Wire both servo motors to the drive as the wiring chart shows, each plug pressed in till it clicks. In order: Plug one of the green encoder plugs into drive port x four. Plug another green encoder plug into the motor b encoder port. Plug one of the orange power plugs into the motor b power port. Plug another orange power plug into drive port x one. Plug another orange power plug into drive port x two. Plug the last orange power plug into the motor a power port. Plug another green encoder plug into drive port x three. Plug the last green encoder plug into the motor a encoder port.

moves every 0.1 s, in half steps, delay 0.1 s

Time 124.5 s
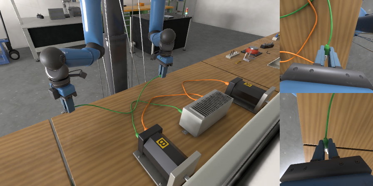C535 R431609374499600500581500441016e443570450 L540609451498600499458500591016e529570528

R633498564500474498500 L607496548502530498500
R631498560500474496500 L603496540500532496500
R633496554502470496500 L603496534500538496500
R639494552502462498500 L602494530502544498500
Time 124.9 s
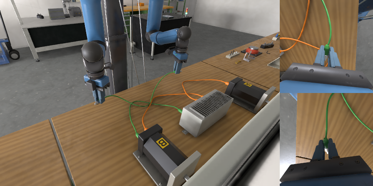C535 R460608388499600500591501458016e441570463 L563608462499600499480500598016e524570529

R647494552502456498500 L604494524502548498500
R649494550502454498500 L604494518500552498500
R649494546502452498500 L602494514500554500500
R647496540502450498500 L598494508502554498500
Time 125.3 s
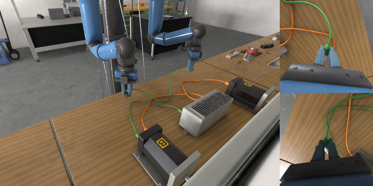C535 R491607400499600500599501488016e441570457 L585607468499600499516501599016e529570520

R639496532502452498500 L592494501502550498500
R630494524502456498500 L584496493500548498500
R622496512502458498500 L576498483500544498500
R616500502502460498500 L570502473500540500500
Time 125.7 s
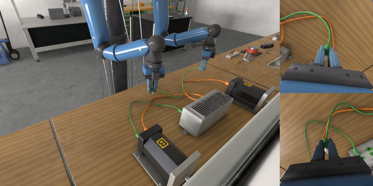C535 R521606407498600501597501523016e456569447 L605606469499600500552500586016e542569511

R610504494500462498500 L565506465500538500500
R606508486500464498500 L565510461500536498500
R594512483500470498500 L557512461500528498500
R578516481500478498500 L547516463500520500500
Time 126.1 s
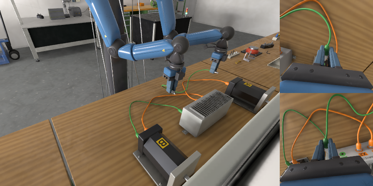C535 R545607407498600501586501550016e475564440 L620607462499600501575500567016e555566503

R556524479500488498500 L535524467500512500500
R540532477 L526532472
R530546478 L520544476
R524552482500500498500 L518552478
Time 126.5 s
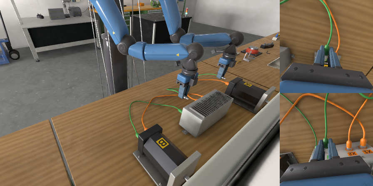C535 R558613403498600501581501559016e486557436 L629613454499600501581500559016e563562497

R518546486 L512546482
R512532490 L508532488
R506516496 L504516496
hold
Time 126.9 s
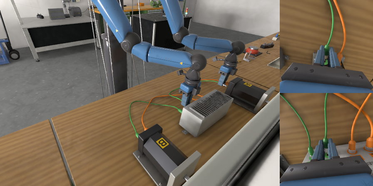C535 R562623400499600501581500559016e491554433 L632623450499600501581500559016e566559495

R500498500 L498498502
hold
hold
hold
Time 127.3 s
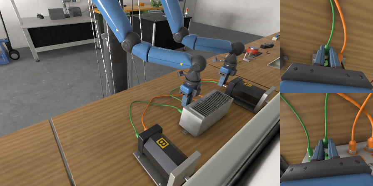C535 R562623400499600501581500559016e491554433 L632624450499600501581500559016e566559495

R500500496 L502500496
R502500490 L504498492
R504500488 L506498490
R508498488 L508500490
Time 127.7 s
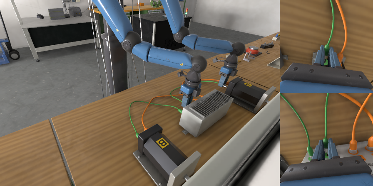C535 R562624399499600501581500559016e492553432 L632624449499600501581500559016e567559494

R510500486 L510500488
R512500484 L512498484
R516498478 L518498478
R520498474 L522496472
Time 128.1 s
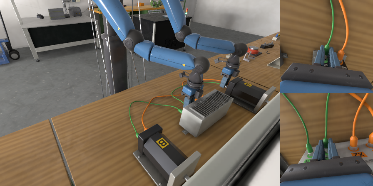C535 R564624396499600502581500559016e495550430 L634624447499600502581500559016e570557492

R522498472 L522496472
R520498474 L520496474
R512498486 L512498486
R506500496496500496500 L504498496
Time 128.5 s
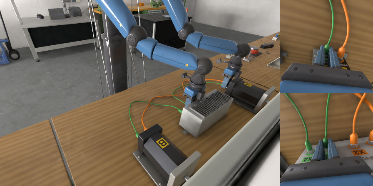C535 R565623395497600503581501559016e498546427 L635624446497600503581500559016e573554489

R500500500 L500498502
R496500504 L498500504
hold
hold
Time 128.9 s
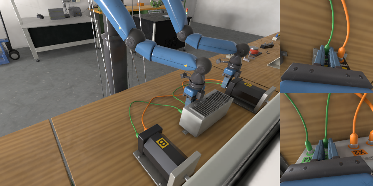C535 R565624395499600502580500559016e495550429 L635624446499600502581500559016e570556491

hold
hold
L496498502
L496498504
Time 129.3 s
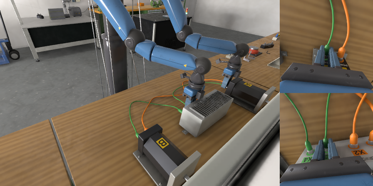C535 R565624395499600501580500559016e495550429 L635624446499600501581500559016e570556491

hold
hold
R498500502 L496498504
R500500500500500500513 L498498502500500500513
hold
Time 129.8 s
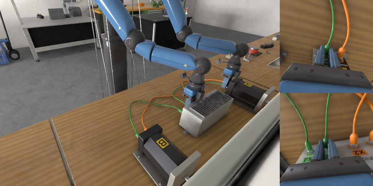C535 R565624395499600501581500559016e495550429 L635624446499600501581500559016e570557491

hold
hold
hold
hold
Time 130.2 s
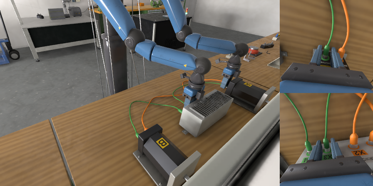C535 R565624395499600501580500559029e495550429 L635624446499600501581500559029e570557491

L500500500
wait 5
L500498498
hold
L500500498
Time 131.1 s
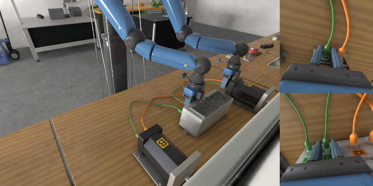C535 R565624395499600501580500559029e495550429 L635623446499600501581500559029e570557491

hold
hold
hold
R494474508 L494476508
R486448518500500500535 L488450518500500500536
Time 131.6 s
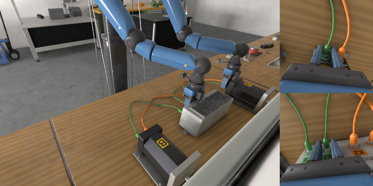C535 R565624395499600501580500559029e495550429 L635624446499600501581500559029e570556491

R473426536 L475432536
R461416553500500500540 L461424553500500500540
R455420561500500500540 L455430561500498500540
R457432559498500500540 L455444561500498500540
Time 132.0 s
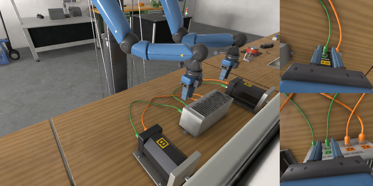C535 R560609402500600501580500559029e488556435 L630610453500600501581500559029e564561497

R465452547500500500540 L465464549500500500540
R477470532500500500538 L477478532500500500540
R488486516 L488490516500500502540
L496496504502500502538
